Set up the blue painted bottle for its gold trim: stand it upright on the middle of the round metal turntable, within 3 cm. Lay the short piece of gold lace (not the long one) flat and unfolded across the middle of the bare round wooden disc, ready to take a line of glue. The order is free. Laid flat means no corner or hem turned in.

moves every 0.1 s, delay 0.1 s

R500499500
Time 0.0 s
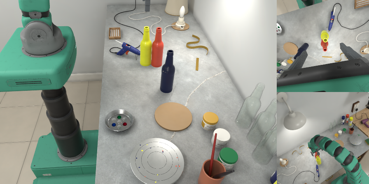C542 R508601502500600500493500600110e461498489

R501500497
R504501491
R509504481
R514508470500500500460
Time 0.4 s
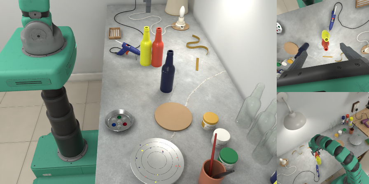C542 R509602500500600501493499600110e462499488

R519511461500500500460
R522512456500500500460
R523513454499500499488
R523513454499500499500
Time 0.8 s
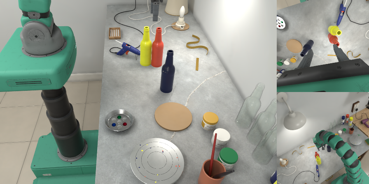C542 R518607483499600501493499600065e470502477

R523513454
R523514453
R521515456
R519515460
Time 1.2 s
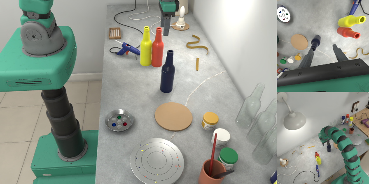C542 R527614463499600501493499600065e480507463

R515514470
R509512482
R504507492
R501501497
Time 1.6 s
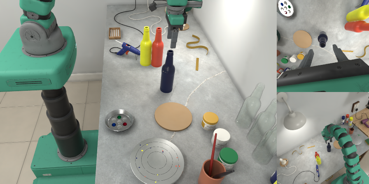C542 R533620452499600500493500600065e487513453

hold
hold
hold
hold
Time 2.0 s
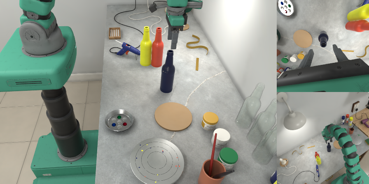C542 R533620452500600500493500600065e487514453

hold
R499498501
hold
R499498500
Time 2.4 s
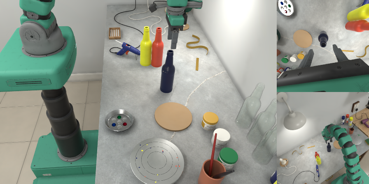C542 R533620452500600500493500600065e487514453

hold
hold
R499503500
R500509501
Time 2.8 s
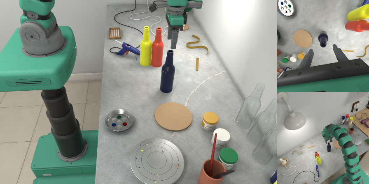C542 R533620452500600500493500600065e487514453

R500517501
R500523501
R500525500
R500524500
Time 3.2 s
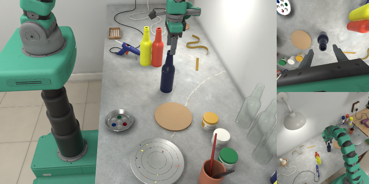C542 R533629452500600500493500600065e490518453

R499519500
R500512500
R500504500
R499500500
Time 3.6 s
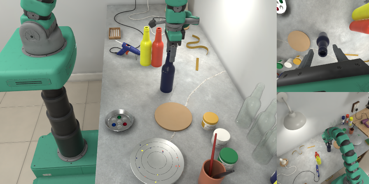C542 R533636452500600500493500600065e493524453

R499499500500500500460
R499499500500500500460
R499498500500500500460
hold
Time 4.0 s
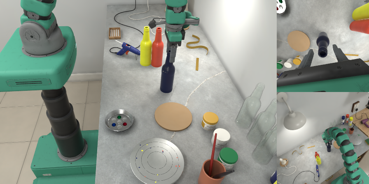C542 R533637452500600500493500600050e494524453

R499499500500500500466
hold
hold
hold
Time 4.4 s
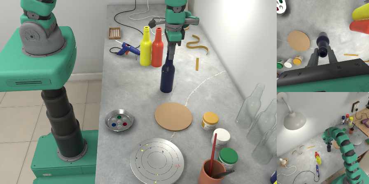C542 R533636452500600500493500600028e493524453

R499498500
R499493500
R500486500
R500477500
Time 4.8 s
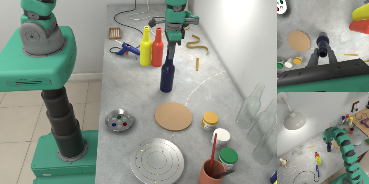C542 R533635452500600500493500600028e493523453

R500472500
R499475500
R499483500
R500490500
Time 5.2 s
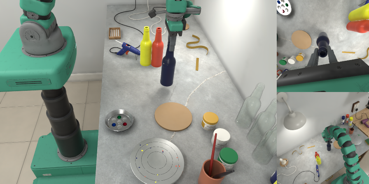C542 R533625452500600500493500600028e489517453

hold
hold
hold
R499493495
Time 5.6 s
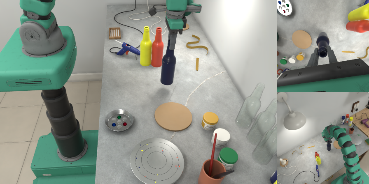C542 R533624452500600500493500600028e488516453

R498488489
R496484476
R493482464
R490482454
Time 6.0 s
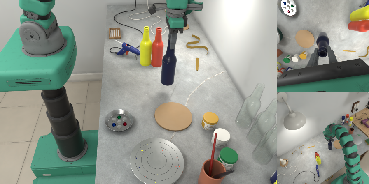C542 R532619445500600500493500600028e486514449

R489484451
R490487448
R490489447
R489491447
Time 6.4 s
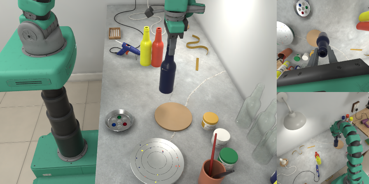C542 R528613423500600500493500600028e481510434

R489492447
R490493446
R490494446
R489496447500500500500
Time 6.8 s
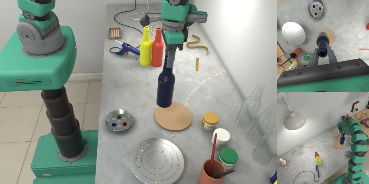C542 R524610400500600501493499600028e476511419

R489498447
R490500445
R490502447
R490504447
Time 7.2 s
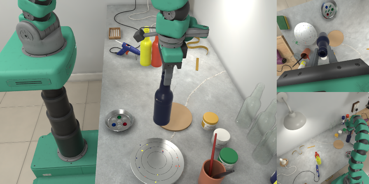C542 R520610377500600501493499600028e473514404

R490507449
R492511452
R493515459
R495514470
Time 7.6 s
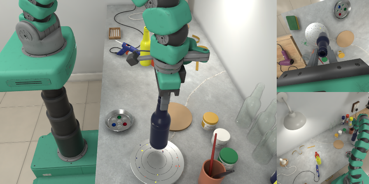C542 R516613358500600501493499600028e472522392

R495515479
R497512488
R499508494
R499506497
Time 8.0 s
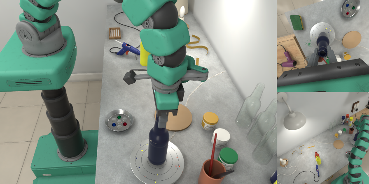C542 R514620348500600500493500600028e474529386

R499505498
R499502498
hold
hold
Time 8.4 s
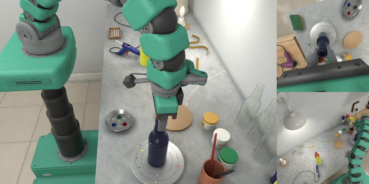C542 R514622347500600500493500600028e474530385

hold
R499500500500500500537
R499501500
hold
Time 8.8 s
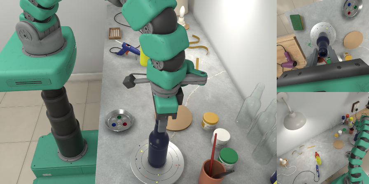C542 R514622347500600500493500600049e474530385

R500499500
hold
R500494500
R500488500
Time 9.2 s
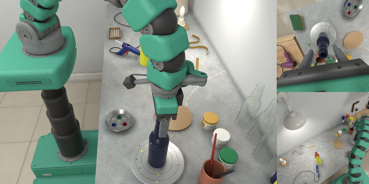C542 R514622347500600500493500600065e474530385

R502479505
R507470512
R515474524500504500500
R523489535500509500500
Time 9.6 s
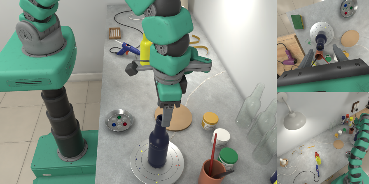C542 R516613350500600500494500600065e474526388

R527502544501513500500
R528507545501517500500
R527510546500518500500
R525513547500518500500
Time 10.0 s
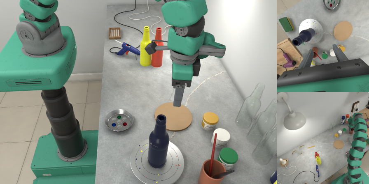C542 R528614368500600500515500599065e480523398

R524514547501519500500
R525514546500519499485
R525515546500518499500
R523515548501518500467
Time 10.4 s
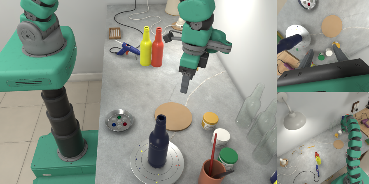C542 R539621389500600500542500591062e489525410

R522515547501519500500
R522515548500519499500
R521515548500518499500
R521516548500518499500
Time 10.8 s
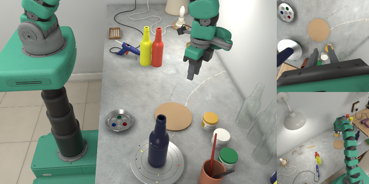C542 R549628409499600500566500575032e499529423

R521516547500518499500
R519517548500519499500
R518517548500519499500
R518517548501518499500
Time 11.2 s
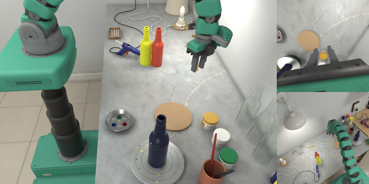C542 R558636430500600500584500554032e507535437

R518516549501518499500
R518517548500518499500
R518518549500519499500
R517518548500519499500
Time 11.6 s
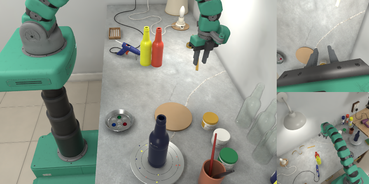C542 R566644451500600500596500529032e515542452

R516518549500518499500
R515519550500518499500
R515519548500519499500
R513520548501519499500
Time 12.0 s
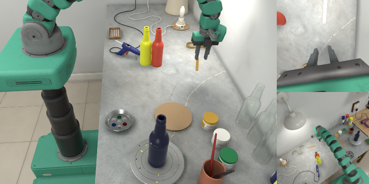C542 R573652472499600500600501501032e521553467

R514520549501516499500
R512522548500512499500
R511524545500508499500
R510525540
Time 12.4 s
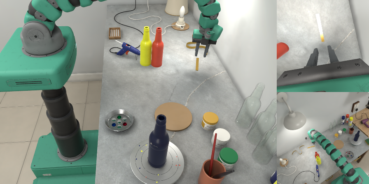C542 R579662492499600500598501479032e525567481

R506522529501501499500
R503517518
R502508507
R501502502
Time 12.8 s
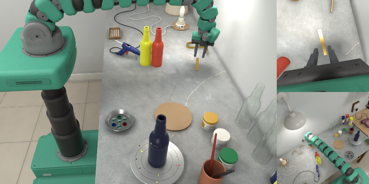C542 R581671504499600500597501477032e527581490

R500499500500500499500
hold
R499499499
R499502499
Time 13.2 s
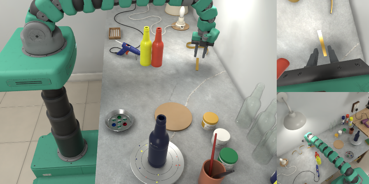C542 R582672504500600500597500477032e527582490

R499506498
R498513498
R498520498500501500500
R498520499
